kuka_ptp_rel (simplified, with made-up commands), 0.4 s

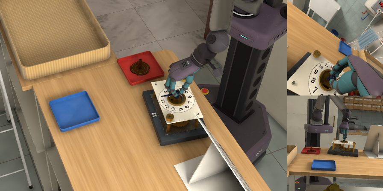R joints -4 33 23 104 -70 45 104, 562 112 139, -1 -3 -100, 86 -51 1, 10, tips 15 35 124, 24 58 125, 7 61 125, -10 43 56, -22 42 51. Torso joints 695. Camera 1488 802 1363, -50 -46 -74, -71 70 4

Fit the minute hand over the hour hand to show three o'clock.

PTP_REL {A1 -0.51, A2 0.85, A3 -0.60, A4 0.14, A5 -1.05, A6 -0.48, A7 1.32}
GRIP(0.0)
